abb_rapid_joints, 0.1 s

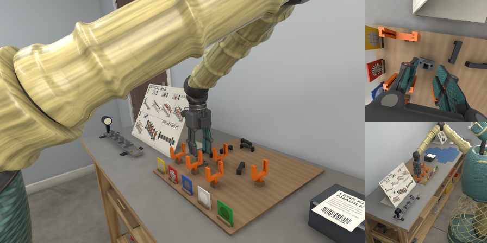R joints 127 45 39 114 -73 -61 -3, 675 -262 937, -1 0 -100, 82 -58 -1, 45. Torso joints 639. Base. Camera -7 -617 1284, 81 50 -30, 50 -86 -8
MoveAbsJ [127.1,45.3,39.0,113.7,-72.7,-61.1,-2.7], vmax, fine, tool0;
g_MoveTo 44.5;
Set_torso [639.2];
Set_base [0.0,0.0,0.0];

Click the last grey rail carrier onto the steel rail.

MoveAbsJ [126.9,45.1,38.9,113.6,-72.9,-60.8,-2.6], vmax, fine, tool0;
Set_base [-0.1,0.0,0.0];
